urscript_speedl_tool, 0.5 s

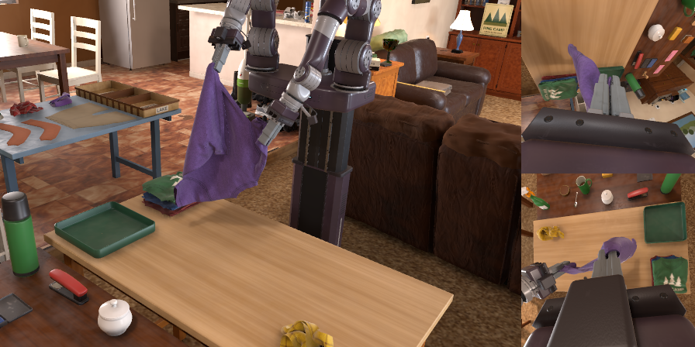R -121 325 1527, -27 78 -56, -85 8 51, 3. L 37 513 1413, -51 85 -13, -50 -42 -76, 7. Base. Camera 1711, 2 40 91, 100 -5 0

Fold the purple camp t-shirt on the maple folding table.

speedl(in_tool([-0.005, 0.032, -0.001, -0.04, 0.00, -0.68]), a=5) # right
rq_move(245) # right
speedl(in_tool([0.002, 0.035, -0.074, -0.10, 0.14, 0.03]), a=5) # left
rq_move(244) # left
set_base([0.000, 0.000, 0.000])
